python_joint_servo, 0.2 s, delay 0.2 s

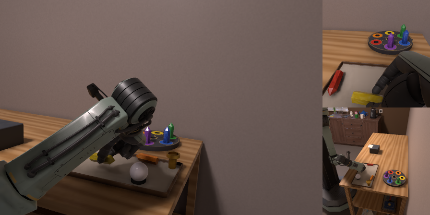R joints 27 10 116 47 -104 -2, 534 -20 852, -12 56 -82, 99 15 -4, 7, tips 20 38 148, 21 75 149, 8 53 76, -13 50 68. Torso joints 547. Base. Camera 104 -469 1098, 82 54 -16, 56 -83 7
arm.servo_j([0.468, 0.171, 2.021, 0.812, -1.807, -0.040])
arm.gripper.move(0.007)
arm.move_thumb(0.020, 0.038, 0.148)
arm.move_index(0.021, 0.075, 0.149)
arm.move_middle(0.008, 0.053, 0.076)
arm.move_ring(-0.013, 0.050, 0.068)
torso.move(0.547)
base.move(0.000, 0.000, 0.000)

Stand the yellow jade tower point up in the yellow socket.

arm.servo_j([0.470, 0.180, 2.030, 0.818, -1.822, -0.027])
arm.gripper.move(0.000)
arm.move_thumb(0.021, 0.051, 0.144)
arm.move_index(0.022, 0.062, 0.145)
arm.move_middle(0.008, 0.054, 0.076)
arm.move_ring(-0.014, 0.051, 0.067)
